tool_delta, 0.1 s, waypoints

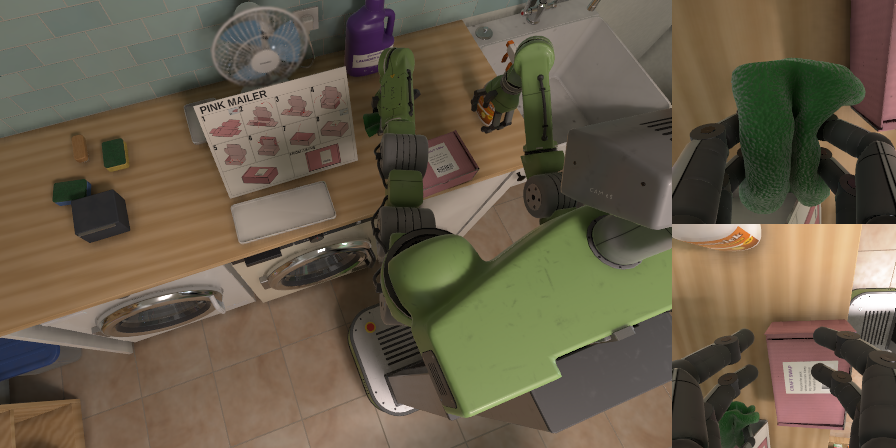R 443 929 696, -5 99 12, 33 13 -93, 50, tips 18 -33 147, 18 33 147, -18 33 147, -18 -33 147. L 169 1035 736, 0 100 -1, 20 -1 -98, 11, tips 18 18 145, 18 -9 144, -18 -14 145, -18 15 145. Base. Camera 2021, 2 93 36, 100 -2 0

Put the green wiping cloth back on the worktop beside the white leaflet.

R500500500501500500500t500500500i500500500m500500501r500499500 L498496503501500499489t500486494i500522489m500527487r500474488 B500499500
